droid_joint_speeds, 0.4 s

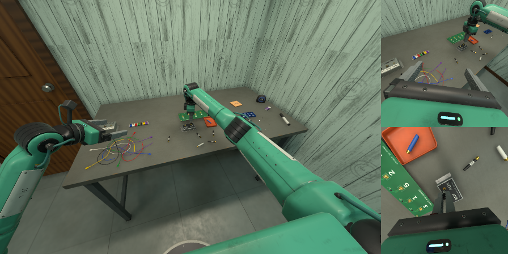R joints 73 8 -51 38 -129 97 128, 807 -165 70, 0 0 -100, -96 28 0, 7. L joints 32 43 -15 127 -122 72 3, 593 212 244, 69 -53 -49, -64 -76 -8, 110. Torso joints 592. Camera 138 -16 591, 74 -16 -66, -21 -98 0

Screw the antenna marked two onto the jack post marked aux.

[-0.01, 0.01, 0.00, 0.02, 0.00, 0.01, 0.01, 0.84, 0.00, 0.00, 0.00, 0.00, 0.00, 0.00, 0.00, 0.00, 0.000]
